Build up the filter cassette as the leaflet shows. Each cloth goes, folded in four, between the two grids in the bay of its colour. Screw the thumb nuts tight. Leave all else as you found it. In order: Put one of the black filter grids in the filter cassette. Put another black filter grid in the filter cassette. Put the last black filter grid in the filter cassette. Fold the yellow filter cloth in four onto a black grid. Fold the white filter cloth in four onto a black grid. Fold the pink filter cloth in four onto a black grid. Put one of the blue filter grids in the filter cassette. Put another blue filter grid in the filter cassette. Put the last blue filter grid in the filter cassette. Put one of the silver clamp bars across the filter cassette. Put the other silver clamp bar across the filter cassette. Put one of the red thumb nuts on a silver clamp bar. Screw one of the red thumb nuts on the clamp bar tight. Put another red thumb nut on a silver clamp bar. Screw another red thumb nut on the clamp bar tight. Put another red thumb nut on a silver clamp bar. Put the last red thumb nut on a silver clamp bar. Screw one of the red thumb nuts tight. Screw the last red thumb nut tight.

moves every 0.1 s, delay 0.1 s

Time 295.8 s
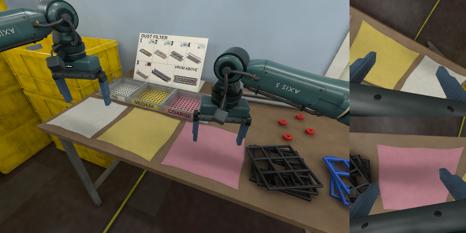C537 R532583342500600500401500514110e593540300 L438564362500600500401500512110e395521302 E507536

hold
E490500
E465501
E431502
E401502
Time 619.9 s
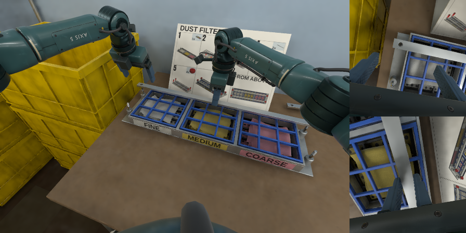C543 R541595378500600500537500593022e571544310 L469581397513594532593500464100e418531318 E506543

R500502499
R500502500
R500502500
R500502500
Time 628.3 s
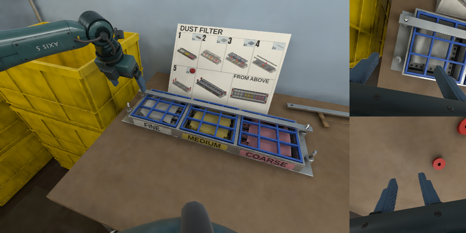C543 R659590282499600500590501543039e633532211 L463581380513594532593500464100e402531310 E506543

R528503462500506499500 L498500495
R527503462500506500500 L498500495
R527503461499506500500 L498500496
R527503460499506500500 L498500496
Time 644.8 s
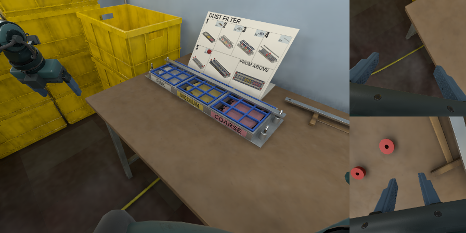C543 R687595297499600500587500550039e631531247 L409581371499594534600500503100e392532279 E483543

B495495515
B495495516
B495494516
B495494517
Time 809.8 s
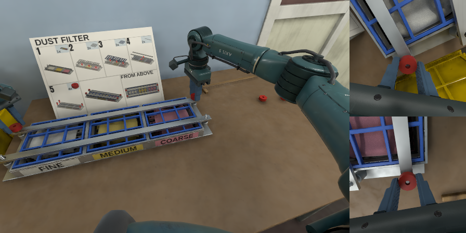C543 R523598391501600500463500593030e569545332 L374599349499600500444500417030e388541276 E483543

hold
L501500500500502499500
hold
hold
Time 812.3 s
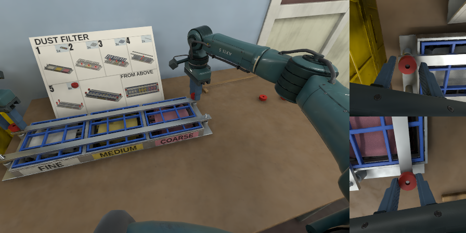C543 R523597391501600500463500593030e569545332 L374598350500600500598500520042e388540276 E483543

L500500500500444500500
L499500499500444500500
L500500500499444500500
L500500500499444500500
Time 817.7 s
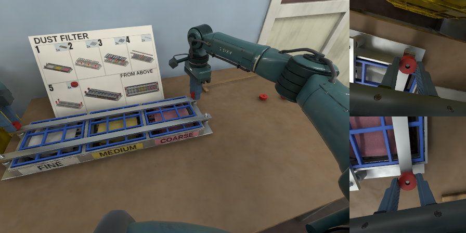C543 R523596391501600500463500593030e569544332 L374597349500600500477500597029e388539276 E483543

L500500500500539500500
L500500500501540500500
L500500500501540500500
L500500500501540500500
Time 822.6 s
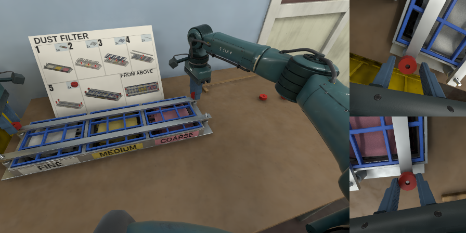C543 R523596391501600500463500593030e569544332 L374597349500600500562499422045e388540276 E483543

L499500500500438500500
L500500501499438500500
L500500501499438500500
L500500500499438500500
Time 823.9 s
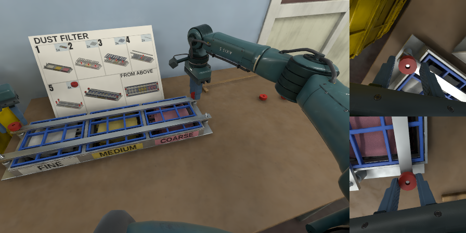C543 R523596391501600500463500593030e569544332 L374598350500600500578500562041e388541276 E483543

L500500500500500500495
hold
L500500500500500500495
hold
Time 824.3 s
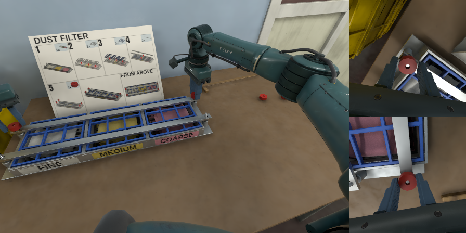C543 R523596391501600500463500593030e569544332 L374598350500600500578500562032e388541276 E483543

L500500500500500500495
hold
L500500500500500500495
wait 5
L500500500500509500500
L500500500500525500500
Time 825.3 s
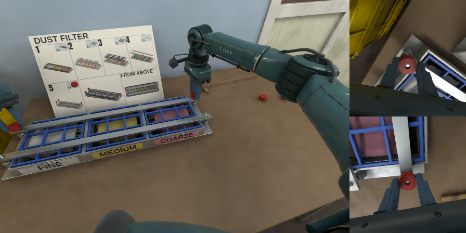C543 R523596391501600500463500593030e569544332 L374598350500600500578500562031e388541276 E483543

L500500500500537500500
L500500500501541500505
L500500500501541499500
L500500500500542499500
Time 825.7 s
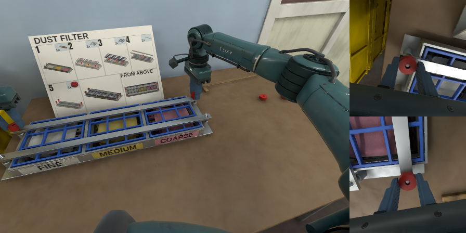C543 R523596391501600500463500593030e568544332 L374598349499600500597501522031e388541276 E483543

L500500500500536500505
L500500500500525500500
L500500500501517499505
L500500500500514499505
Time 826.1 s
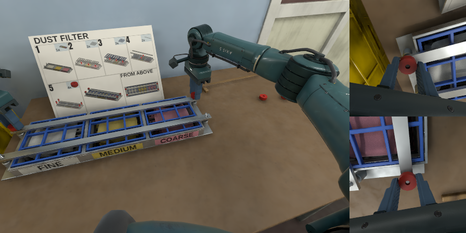C543 R523596391501600500463500593030e569544332 L374598350500600500596500471030e388541276 E483543

L500500500500516500505
L500500500500525500505
L500500500500536500500
L500500500500539500505
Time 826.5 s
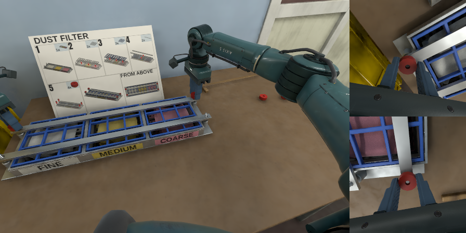C543 R523596391501600500463500593030e569544332 L374597350500600500583500444031e388541276 E483543

L500500500500531499500
L500500500500521499500
L500500500500515500500
L500500500500514500500
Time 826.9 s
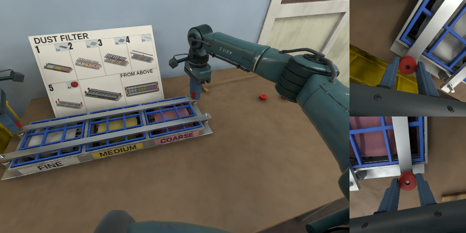C543 R523596391501600500463500593030e569544332 L374597350500600500554500416031e388541276 E483543

L499500499500520500500
L500500500501530500505
L501500500501538500505
L501500500500541500500
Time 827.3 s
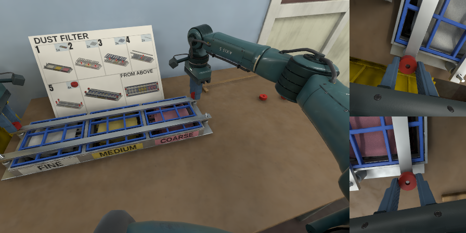C543 R523596391501600500463500593030e569544332 L374597350500600500523500403031e388541276 E483543

L501500500500540500505
L501500500500532500500
L499500500500521500500
L500500500500515500505
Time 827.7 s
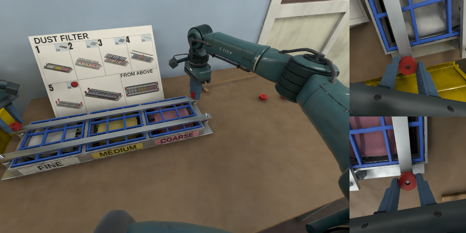C543 R523596391501600500463500593030e569544332 L374597349500600500473500404031e388541276 E483543

L500500500500514500505
L500500500500520500505
L500500500500530500500
L500500500500539500500
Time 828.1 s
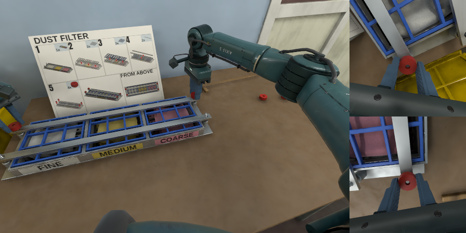C543 R523596391501600500463500593030e569544332 L374597349500600500449500414031e388541276 E483543

L500500500500533500505
L500500500500517500500
hold
L500500500500501500500
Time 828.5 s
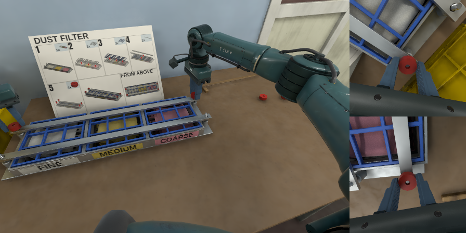C543 R523596391501600500463500593030e569544332 L374597349500600499422499437031e388541276 E483543

hold
hold
hold
L500500500500500500514
hold
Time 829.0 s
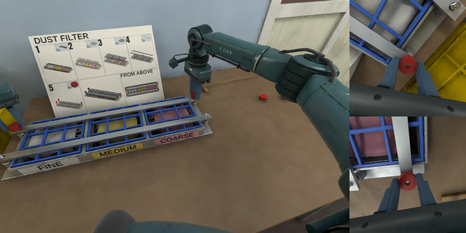C543 R523596391501600500463500593030e569544332 L374597349500600499422499437036e388541276 E483543

hold
hold
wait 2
L500500500500487500500
L500500500500463500500
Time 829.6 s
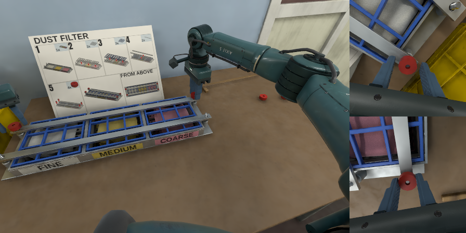C543 R523596391501600500463500593030e569544332 L374597349500600499423499436045e388541276 E483543

L500500500499445500500
L500500500499439500500
L500500500500438500500
L500500499500438500500
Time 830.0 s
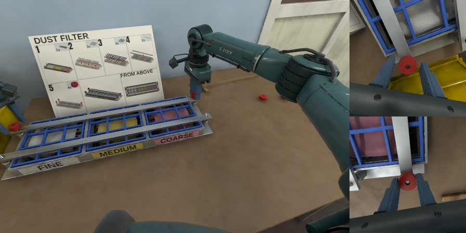C543 R523596391501600500463500593030e569544332 L374597349500600499489499401045e388541276 E483543

L500500500499438500500
L500500500499438500500
L500500500500438500500
L500500500500438500500
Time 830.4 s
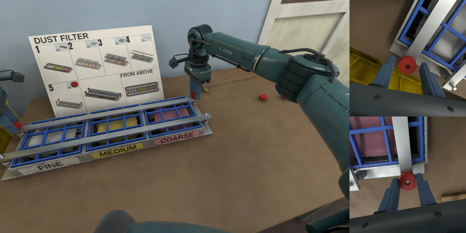C543 R523596391501600500463500593030e569544332 L374597349501600499571499430045e388541276 E483543

L500500500499438500500
L500500500499438500500
L500500500499438500500
L500500500500438500500
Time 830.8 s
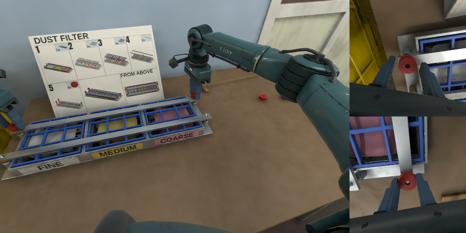C543 R523596391501600500463500593030e569544332 L374597349501600500599499512045e388541276 E483543

L500500501500452500500
L500500500500476500500
L501500500500493500500
L500500500
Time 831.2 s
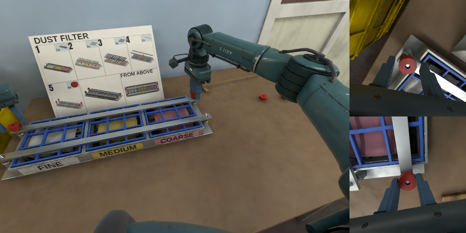C543 R523596391501600500463500593030e569544332 L374597349501600501578499562045e387542275 E483543

hold
hold
hold
L500500500500500500495
hold
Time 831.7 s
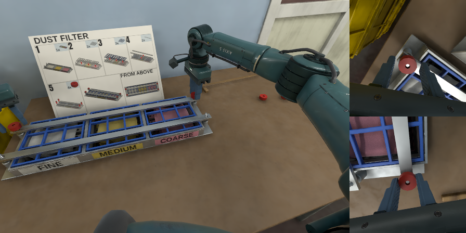C543 R523596391501600500463500593030e569544332 L374597349501600501578499563045e388542275 E483543

L500500500500500500495
hold
L500500500500500500495
hold
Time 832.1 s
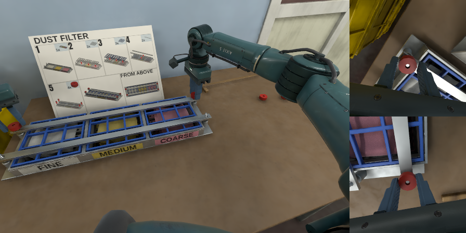C543 R523596391501600500463500593030e569544332 L374597349501600501578499563032e388542275 E483543

L500500500500500500495
hold
L500500500500500500495
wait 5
L500500500500509500500
L500500500500525500500
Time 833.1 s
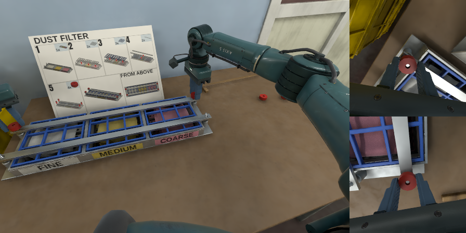C543 R523596391501600500463500593030e569544332 L374597349500600501581499559031e388542275 E483543

L501500500500537500500
L501500500500541500505
L501500501501541500505
L500500501501542500500
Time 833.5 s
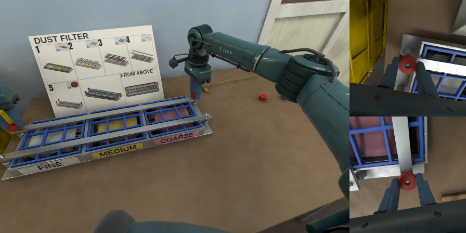C543 R523596391501600500463500593030e569544332 L374597349500600500599500516031e388541276 E483543

L500500500500485500505
hold
hold
L500500499500497499505
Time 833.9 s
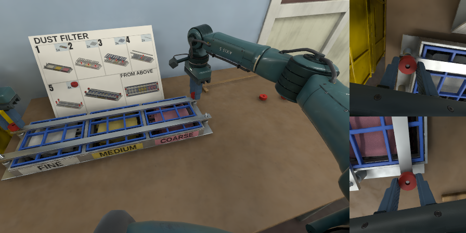C543 R523596391501600500463500593030e569544332 L374597350500600500598500521031e388541276 E483543

hold
L500500500500500500515
hold
hold
